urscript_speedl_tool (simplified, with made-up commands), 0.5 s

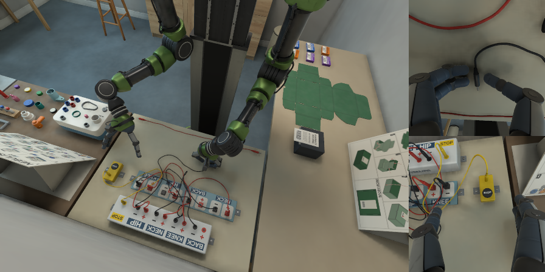R -296 706 356, -15 80 -58, -96 2 28, 126, tips 0 -75 145, 12 74 147, -12 74 147. L 57 806 349, 0 100 0, -96 0 29, 23, tips 0 20 130, 12 -21 131, -12 -19 131. Base. Camera 810, 5 85 52, 100 -6 0

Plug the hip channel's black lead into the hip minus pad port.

right: speedl(in_tool([0.000, 0.000, 0.000, 0.00, 0.00, 0.00]), a=5)
right: rq_move(0)
right: set_thumb([0.000, 0.000, 0.000])
right: set_index([0.000, 0.000, 0.000])
right: set_middle([0.000, 0.000, 0.000])
left: speedl(in_tool([0.000, 0.002, -0.029, 0.00, 0.00, 0.00]), a=5)
left: rq_move(223)
left: set_thumb([0.000, -0.001, 0.000])
left: set_index([0.000, 0.004, -0.002])
left: set_middle([0.000, 0.000, 0.000])
set_base([0.000, 0.000, 0.000])
